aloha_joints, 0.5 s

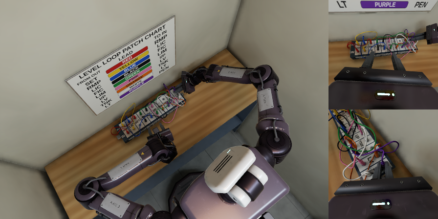R joints 79 44 -123 66 -6 30 -110, 626 -214 61, 33 63 -70, 88 -47 0, 9. L joints 75 35 -99 126 -57 -71 -32, 461 30 200, 78 -16 -61, -20 -98 0, 50. Torso joints 860. Base. Camera 109 148 1319, 34 -17 -93, -57 -82 -5
[1.300, 0.612, -1.722, 2.208, -0.990, -1.239, -0.556, 0.46, 1.377, 0.768, -2.148, 1.154, -0.107, 0.520, -1.922, 0.08, 0.860, 0.000, 0.000, 0.000]

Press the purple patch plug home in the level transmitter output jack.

[1.299, 0.612, -1.721, 2.208, -0.990, -1.241, -0.556, 0.46, 1.396, 0.789, -2.152, 1.178, -0.116, 0.522, -1.926, 0.19, 0.860, 0.000, 0.000, 0.000]
